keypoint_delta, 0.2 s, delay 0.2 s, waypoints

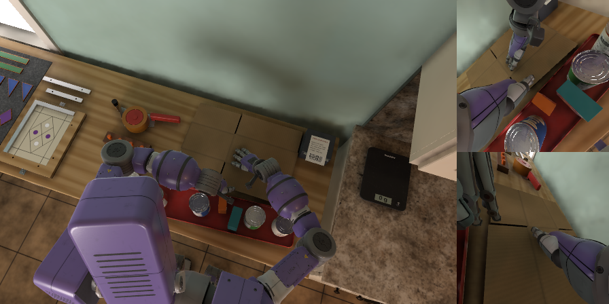R 93 1201 343, 10 98 -15, -52 18 84, 30, tips 56 104 75, 26 141 100, 5 156 98, -18 145 98. L -45 1110 209, -23 86 -46, -38 -52 -77, 19, tips 55 -104 74, 24 -126 114, 4 -150 106, -16 -131 111. Base. Camera 1219, 1 94 34, 100 -1 0

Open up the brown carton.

R514520527495501506509499486i500503495m498496504r500500500 L500509501498498497502503504t501500501i500497497m500497496r500500500 B500500500
